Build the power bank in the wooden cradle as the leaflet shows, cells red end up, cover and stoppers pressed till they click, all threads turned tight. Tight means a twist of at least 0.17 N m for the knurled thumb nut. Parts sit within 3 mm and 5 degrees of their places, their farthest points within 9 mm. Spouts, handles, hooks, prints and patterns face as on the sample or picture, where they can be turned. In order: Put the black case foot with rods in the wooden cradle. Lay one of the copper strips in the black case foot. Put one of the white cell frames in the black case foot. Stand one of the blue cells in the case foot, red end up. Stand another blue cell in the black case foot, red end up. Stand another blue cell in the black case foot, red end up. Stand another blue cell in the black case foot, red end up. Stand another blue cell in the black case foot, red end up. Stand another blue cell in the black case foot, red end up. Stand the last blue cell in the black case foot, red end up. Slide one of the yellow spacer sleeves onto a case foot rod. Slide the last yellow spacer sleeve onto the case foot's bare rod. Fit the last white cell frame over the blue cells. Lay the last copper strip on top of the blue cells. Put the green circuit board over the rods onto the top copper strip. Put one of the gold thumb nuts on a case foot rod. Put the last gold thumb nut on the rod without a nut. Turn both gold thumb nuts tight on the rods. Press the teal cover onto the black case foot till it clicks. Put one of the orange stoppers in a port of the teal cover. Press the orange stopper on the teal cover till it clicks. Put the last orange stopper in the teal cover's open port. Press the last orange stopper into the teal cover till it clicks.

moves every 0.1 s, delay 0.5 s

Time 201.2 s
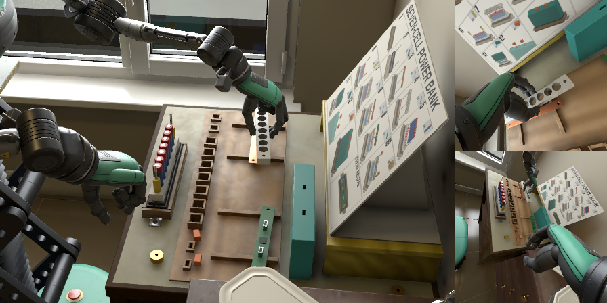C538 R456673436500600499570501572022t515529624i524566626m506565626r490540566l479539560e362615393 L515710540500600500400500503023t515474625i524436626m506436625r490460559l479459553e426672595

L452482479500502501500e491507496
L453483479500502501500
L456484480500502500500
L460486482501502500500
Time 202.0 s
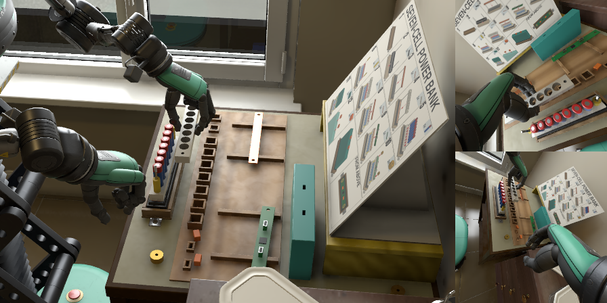C538 R456673436500600499570501572022t515529624i524566626m506565626r490540566l479539560e362615393 L478696523499600500400499509023t515475625i524436626m506436625r490458556l478458551e417677596

L500500500
hold
hold
L501501501499500501500
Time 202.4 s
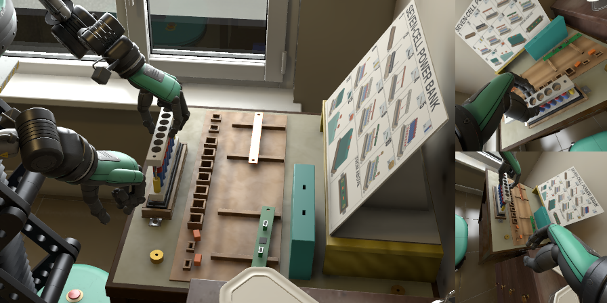C538 R456673436500600499570501572022t515529624i524566626m506565626r490540566l479539560e362615393 L468694518499600500401499510023t515475625i524436626m506436625r490458556l478458551e415680593

L503502501498500501500
L503503501
L501503500
L500504500
L499504500
L499503500
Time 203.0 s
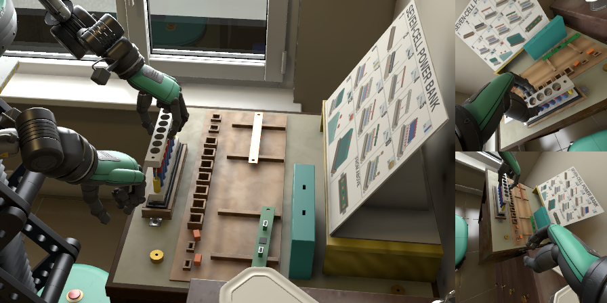C538 R456673436500600499570501572022t515529624i524566626m506565626r490540566l479539560e362615393 L468695518499600500401499511023t515474624i524436626m506436625r490457556l478458551e414680593

L500501500
hold
hold
hold
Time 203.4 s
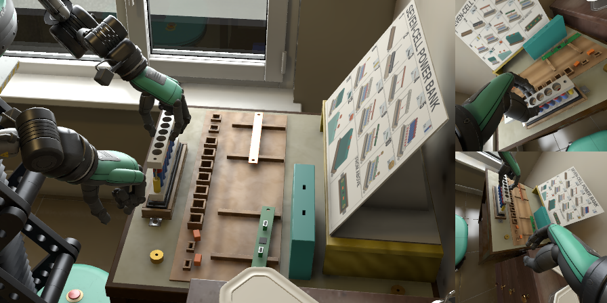C538 R456673436500600499570501572022t515529624i524566626m506565626r490540566l479539560e362615393 L469696518498600498401498511023t515474624i524436626m506436625r490457556l478458551e414680594

L500502500
L500504500
L500506500
L500506500
L500505500
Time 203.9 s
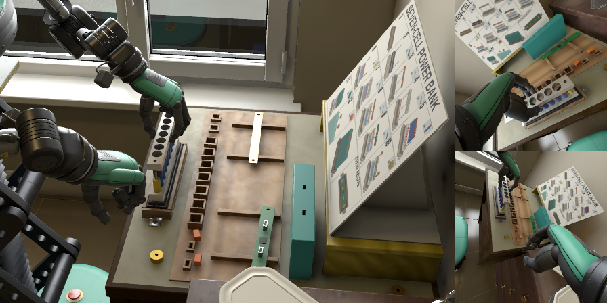C538 R456673436500600499570501572022t515529624i524566626m506565626r490540566l479539560e362615393 L468697518498600498401498511023t515474624i524436626m506436625r490457556l478458551e413680594

L500505500
L500505500
L500506500
L500506500
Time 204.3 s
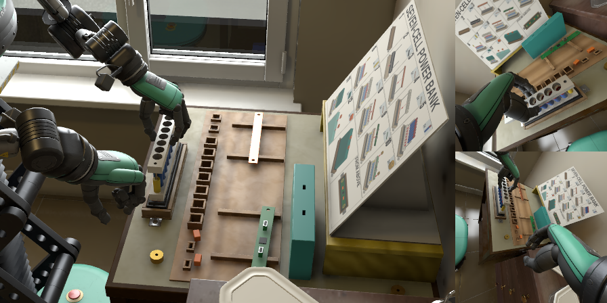C538 R456673436500600499570501572022t515529624i524566626m506565626r490540566l479539560e362615393 L469699518498600498401498511023t515474624i524436626m506436625r490457556l478458551e413680595

L500506501i499508497m500506498
L500505501500501500500
L500504500
L499503500
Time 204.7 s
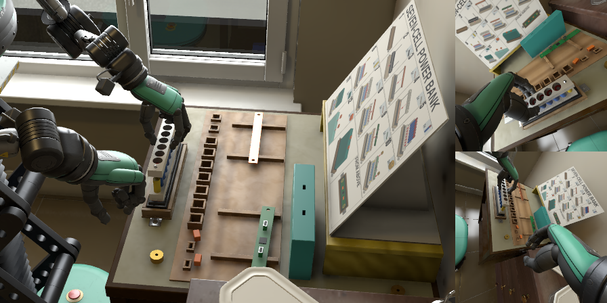C538 R456673436500600499570501572022t515529624i524566626m506565626r490540566l479539560e362615393 L468701518498600498401498511023t515474624i524436626m506436625r490457556l478458551e412681595

hold
L500500500
hold
hold
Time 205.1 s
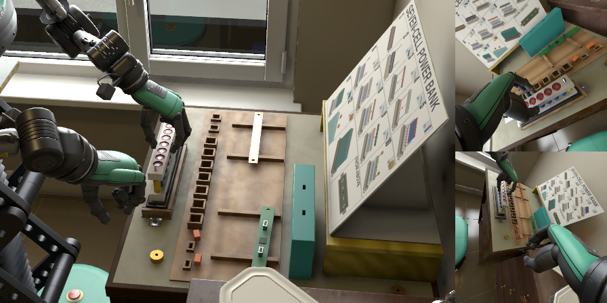C538 R456673436500600499570501572022t515529624i524566626m506565626r490540566l479539560e362615393 L469704518498600498401498511023t515474624i524436625m506436625r490457556l478458551e411681596

hold
L500499500t500491498i499505499m500504499
Lt500498500i500501500m500501500
L500498500t500501500i500499500m500499500
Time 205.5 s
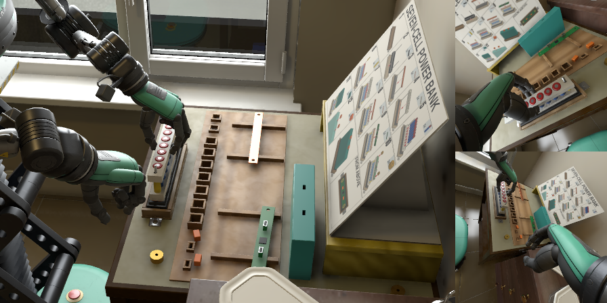C538 R456673436500600499570501572022t515529624i524566626m506565626r490540566l479539560e362615393 L468704518498600498401498511023t515474624i524436625m506436625r490457556l478458551e411681596

L500496500t500501500i500499500m500498500
L500488501t500502500i500498500m500498500
L502481502t500502500i500497500m500497500
L513482509t500505500i500493500m500493500r500501502l500501502e512494504
L525489518t500503500r500501503l501502503
L535501525500500499500t500501500r500502507l501502506
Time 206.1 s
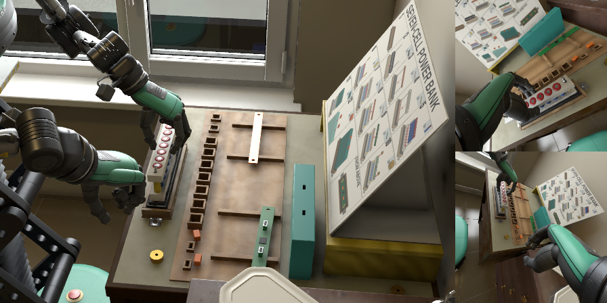C538 R456673436500600499570501572022t515529624i524566626m506565626r490540566l479539560e362615393 L468704518498600498401498511026t515476625i524435626m506435626r490457556l478458551e411681596

L539510528r500501506l500500504
L540515529501500498500r500501504l500500503
L540515529r500500502l500500502
L540516529500500498500r500500502
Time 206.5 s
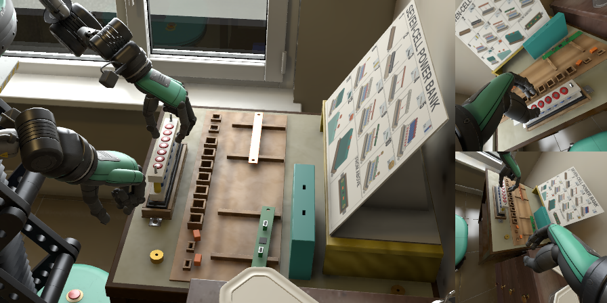C538 R456673435500600499570501572022t515529624i524566626m506565626r490540566l479539560e362615393 L472697520498600498401498511034t515479625i524430626m507430626r490458557l478459552e414680596

L541516529r500500502
L541516529500499498500r500500502l501500501
L540515528
L536516526501500498500
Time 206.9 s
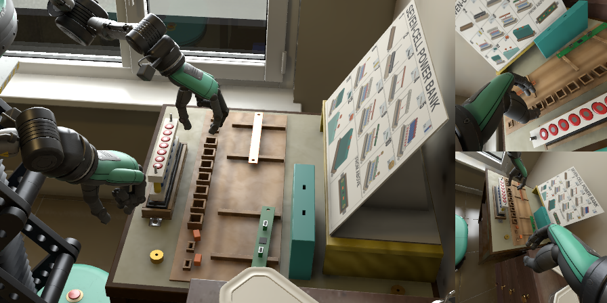C538 R456673436500600499570501572022t515529624i524566626m506565626r490540566l479539560e362615393 L488702532500600499401500512037t515480625i524427626m507427626r490460563l478460557e416676602

L531517522l500501501
L519518514
L508517505
L501511501500500499500
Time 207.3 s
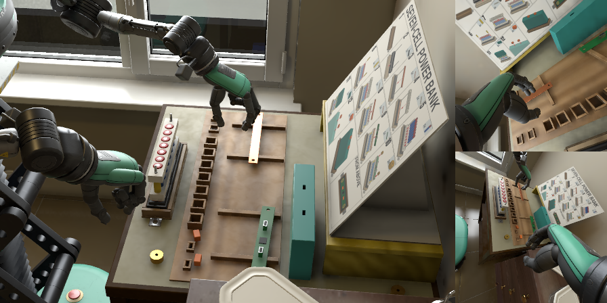C538 R456673436500600499570501572022t515529624i524566626m506565626r490540566l479539560e362615393 L505709545501600499401501511037t515479625i524427626m507427626r490460565l479460559e418673606

L500504500
hold
hold
L499505499
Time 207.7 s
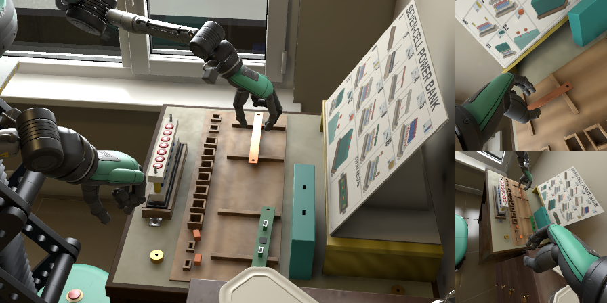C538 R456673436500600499570501572022t515529624i524566626m506565626r490540566l479539560e362615393 L516716553502600500401502511037t515479625i524427626m507427626r490460566l479461560e422671605

L499510499
L499511500
L500509500
L500507500e500499501
L500504500
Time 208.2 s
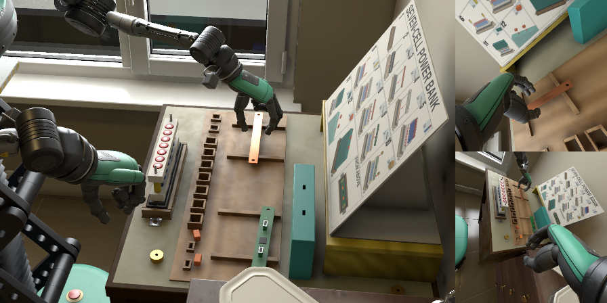C538 R456673436500600499570501572022t515529624i524566626m506565626r490540566l479539560e362615393 L517718553503600500401503511037t515479625i524427626m507427626r490460566l478461560e421672605

L500502500
hold
hold
hold
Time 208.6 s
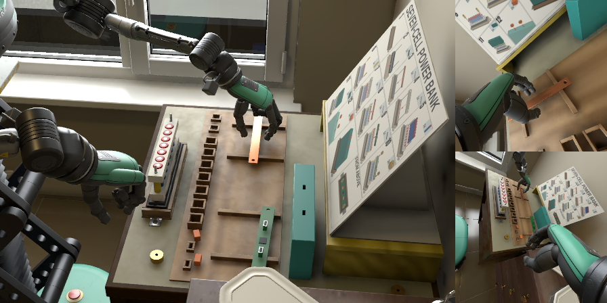C538 R456673436500600499570501572022t515529624i524566626m506565626r490540566l479539560e362615393 L516722553503600500401503511037t515479625i524427626m507427626r490460566l478461560e420673604

Lt500494500i500506500m500506500
hold
Lt500494500i500506500m500506500
Lt500495500i500506500m500506500
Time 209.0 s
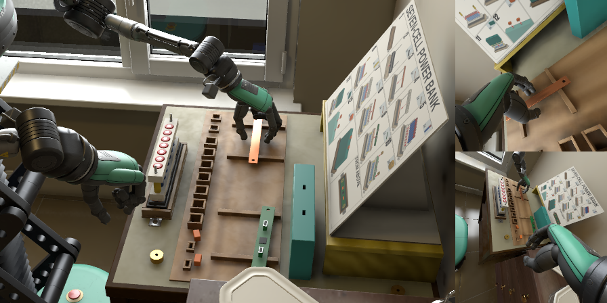C538 R456673436500600499570501572022t515529624i524566626m506565626r490540566l479539560e362615393 L516723552503600500401503511037t515479625i524427626m507427626r490460566l478461560e421672604

Lt500495500i500506500m500506500
Lt500495500i500506500m500506500
Lt500495500i500507500m500507500
Lt500497499i500502499m500502499
Lt501492498i499503499m500503498r500500499l500499499
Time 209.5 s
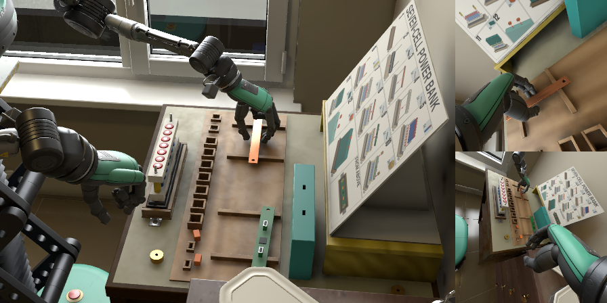C538 R456673436500600499570501572022t515529624i524566626m506565626r490540566l479539560e362615393 L516723552503600500401503511025t515473625i524434626m507433626r490460566l478461560e421672604

Lt501487496i499504498m499504497r500500497l501500497
Ll501499497
Li499507498m499506498r500500497
Lr500500497l501499497
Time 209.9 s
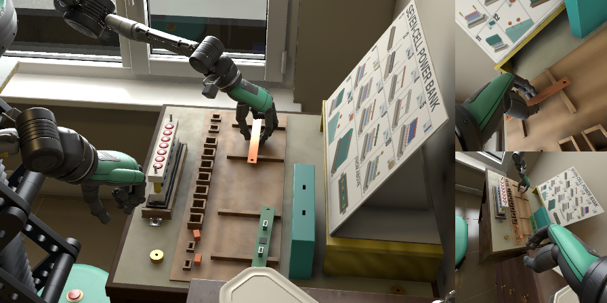C538 R456673436500600499570501572022t515529624i524566626m506565626r490540566l479539560e362615393 L516723552503600500401503511017t515471625i524439626m507439627r490460566l478461560e421672604

hold
Lr500500497
L500495500i499506498r500499497l500500498
L499485500
L492477495
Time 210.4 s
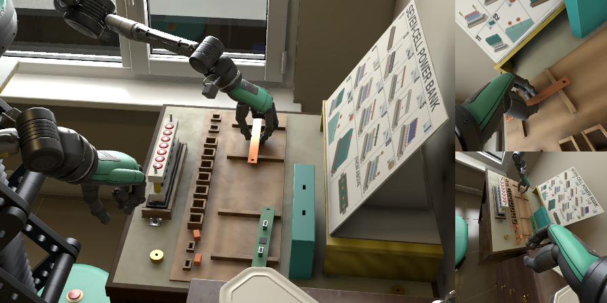C538 R456673436500600499570501572022t515529624i524566626m506565626r490540566l479539560e362615393 L516723553503600500401503511015t515469624i524439626m506439626r490460563l479460557e421672604

L480474486r500499498l500499498
L470476478
L464479474
L461481472r499499499l500499499
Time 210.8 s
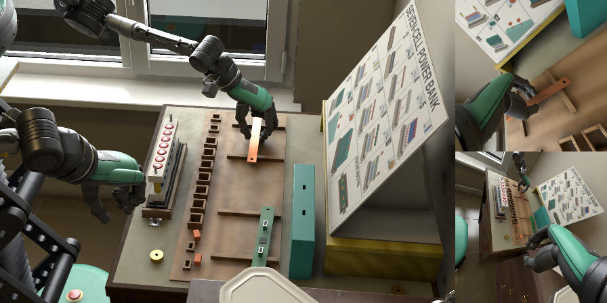C538 R456673436500600499570501572022t515529624i524566626m506565626r490540566l479539560e362615393 L516722552503600500401503511015t515470625i524439626m506439626r490459559l479460554e421672604

L460482472
L460482472
L460483471500500501500
L460482471e498506488
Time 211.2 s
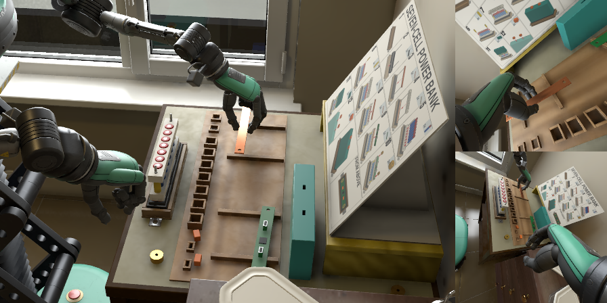C538 R456673436500600499570501572022t515529624i524566626m506565626r490540566l479539560e362615393 L507712546504600500401504511015t515470625i524439626m506439626r490458557l479459552e419673606

L460482471
L462482473
L465484475500500501500
L472490480
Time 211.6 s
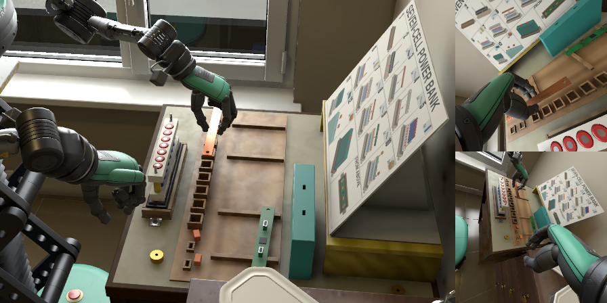C538 R456673436500600499570501572022t515529624i524566626m506565626r490540566l479539560e362615393 L491704534504600500401504511015t515470625i524439626m506439626r490458556l478458551e415676604

L482499487
L491504494
hold
hold
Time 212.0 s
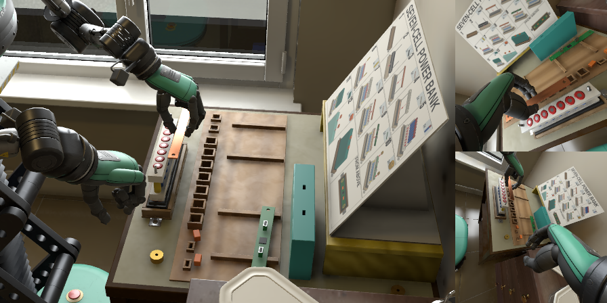C538 R456673436500600499570501572022t515529624i524566626m506565626r490540566l479539560e362615393 L475697522503600500401503511015t515470625i524439626m506439626r490458556l478458551e414679598

hold
L500501499501499500500
L500502499502499499500
L500502499501499499500
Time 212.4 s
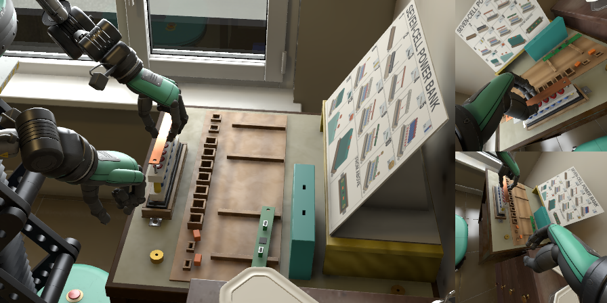C538 R456673436500600499570501572022t515529624i524566626m506565626r490540566l479539560e362615393 L468696517503600500401503511015t515470625i524439626m506439626r490458556l478458551e413681594

L500502500
hold
L500501501
L500500501
hold
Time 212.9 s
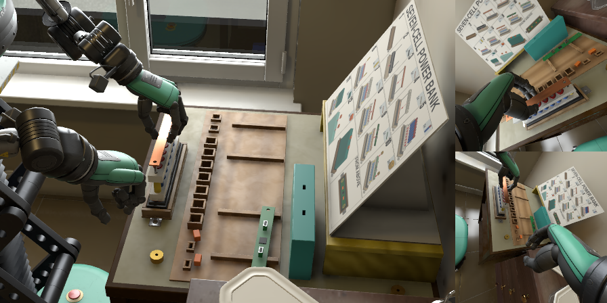C538 R456673436500600499570501572022t515529624i524566626m506565626r490540566l479539560e362615393 L468697517503600501401503510015t515470625i524439626m506439626r490458556l478458551e413681593

hold
hold
L500500500
L500501500
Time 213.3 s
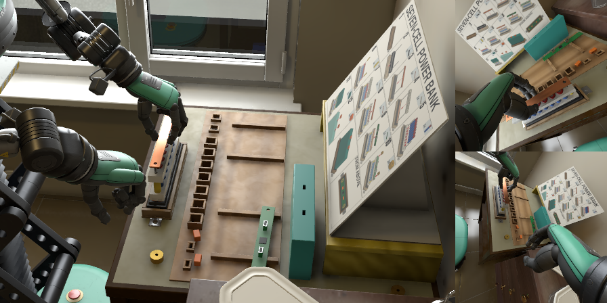C538 R456673436500600499570501572022t515529624i524566626m506565626r490540566l479539560e362615393 L468698517504600501401503509015t515470625i524439626m506439626r490458556l478458551e412681593

L499502500
L499502500
L500502500
L500502500
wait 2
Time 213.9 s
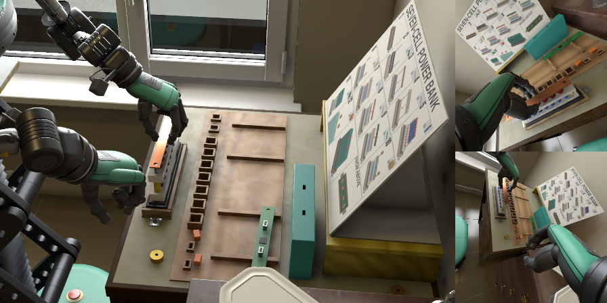C538 R456673436500600499570501572022t515529624i524566626m506565626r490540566l479539560e362615393 L468698517504600501401503509015t515470625i524439626m506439626r490458556l478458551e412681593

hold
L500502500501501501500
L500505500
hold
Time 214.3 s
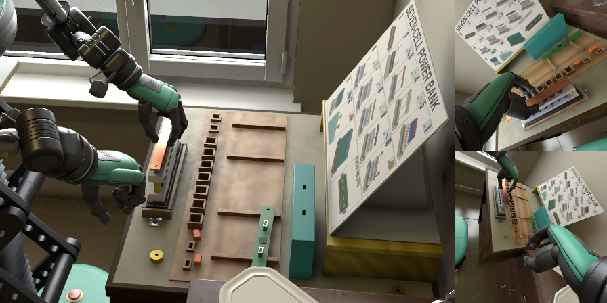C538 R456673436500600499570501572022t515529624i524566626m506565626r490540566l479539560e362615393 L468699517504600501401504509015t515470625i524439626m506439626r490458556l478458551e412681593

hold
L500500500
hold
R501500501t500497501i500502500m500503500 Lt501491498i499505499m500504498
R507505504500503500500t500494501i500505500m500506500 L500499500t500497499i500502499m500502499
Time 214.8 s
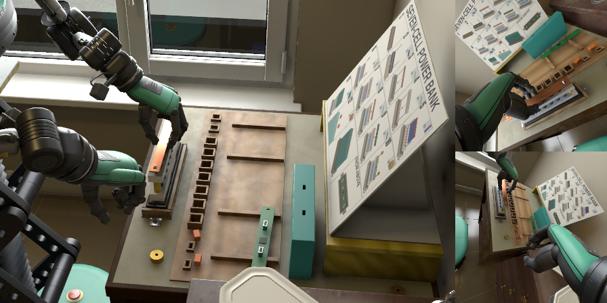C538 R456673436500600499570501572022t515529624i524566626m506565626r490540566l479539560e362615393 L468701517503600502401502510015t515470625i524439626m506439626r490458556l478458551e412681593

R515511509500507500500t500495500 Lt500501500i500499500m500499500
R524519514500511499500 L500498500t500501500i500499500m500499500
R531524518501515498500 L500497501t500501500i500498500m500498500
R534526520501517498500 L501492508500502500500t500502500i500497500m500497500
R536527521500517497500 L502488517500505500500t500504500i500494500m500494500r500500502l501502502
R536527522500517497500e542511506 L503485531500510501500t500503500r500502506l501503503e499487536
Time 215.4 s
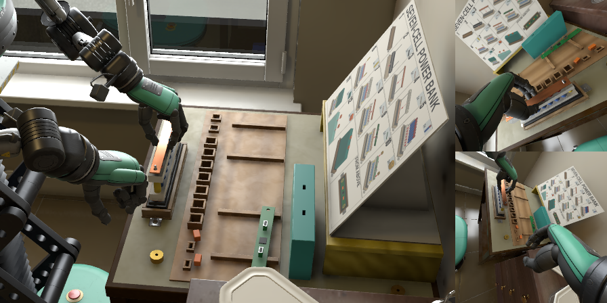C538 R457674436500600499571501571027t515526625i524568626m506568626r490540566l479539560e363615393 L468701517503600502401503510016t515470625i524439626m506439626r490458556l478458551e412681594

R536528522501518497500e543511509 L503485543500514501500r500500505l501502506e494480551
R537527522500518497500 L504485551500516501500r500501503l500501505e488473558
R536528522500517497500 L504485553500516501500t501500500r500500502e484467559
R536527522500518497500 L504484553500516501500r500500502e482459559
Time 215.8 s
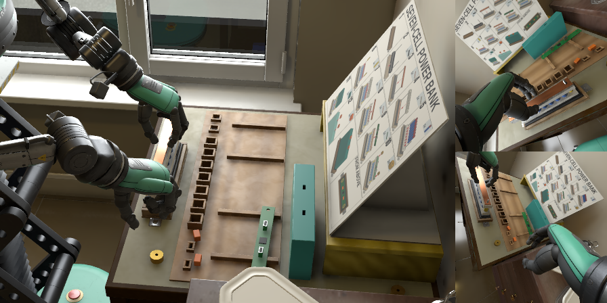C538 R469683443501600500583500555033t514523624i524571626m506571626r490540566l479539560e376619392 L468699518503600502401503511020t514472625i524437626m506437626r490458556l478458551e412681595

R536528521501518497500 L503484552500516501500r500500502l501500502
R537528521501518497500 L503484552500516501500r500500502
R536528520500517498500 L504485552500516501500r500500502
R531524518500515498500 L504486547500515501500l500500501e477439532
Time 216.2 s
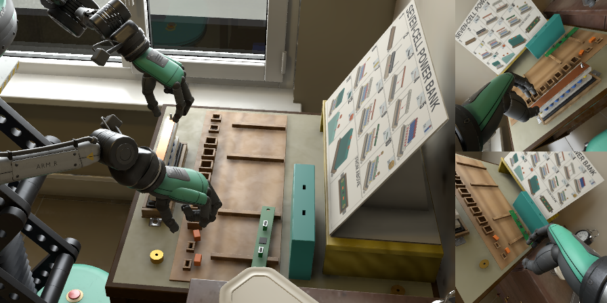C538 R484695452504600499594497533033t514523624i524571626m506571626r490540566l479539560e394624396 L469693535502600502404502529027t514475625i524432626m506432626r490459562l479461556e409673613

R525520515500513498500 L504486540499513501500r500501501e476473514
R521516512500511498500 L504486540500513501500r500501501e475504502
R517513510500509498500 L503485547500514501500
R513509507500506499500 L503484550500515501500
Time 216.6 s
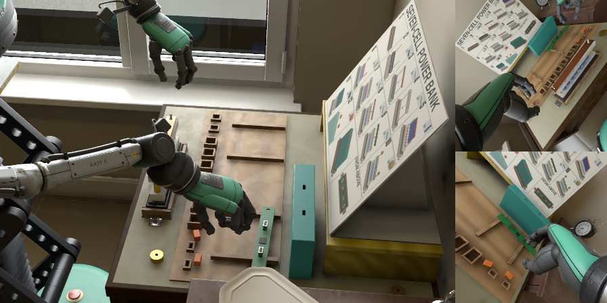C538 R500707461507600499599494508033t514523624i524571626m506571626r490540566l479539560e410634406 L471686557502600501414501551028t515475625i524432626m506432626r490459564l479461559e400653637

R506505503499503499500 L503485549500515501500
L504487543501514501500
R500500500 L503490532501510501500
L501493520501506501500
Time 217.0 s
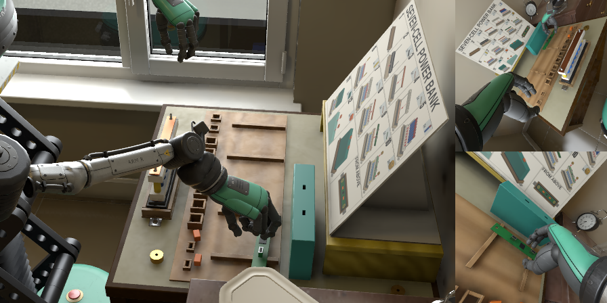C538 R511716468508600498599492489033t514523624i524571626m506571626r490540566l479539560e421642419 L472681575501600500426500567028t515475625i524432626m506432626r490460565l478461560e390639645

L500497509
L500499503500501500500
hold
hold
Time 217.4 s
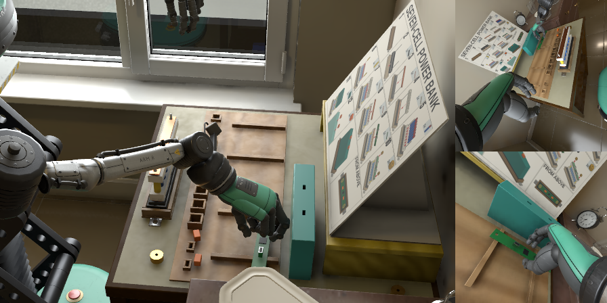C538 R515718470509600497598490484033t514523624i524571626m506571626r490540566l479539560e424644423 L473674595500600500442500582028t515475625i524432626m506432626r490460566l478461560e385643644

R500504499
R501508498500501500500
R501509499
R500507500
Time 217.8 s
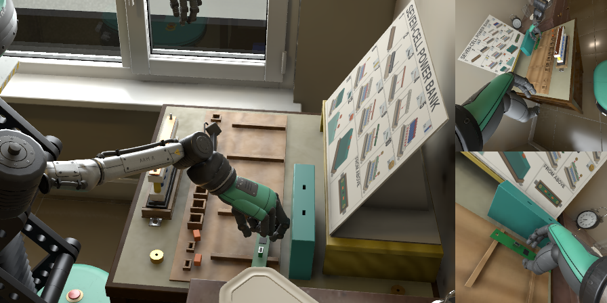C538 R515718470510599497598490484033t514523624i524571626m506571626r490540566l479539560e424644423 L474673600500600500447500585028t515475625i524432626m506432626r490460566l478461560e385643644

R500505501
R499502500
R498500500
R496500500
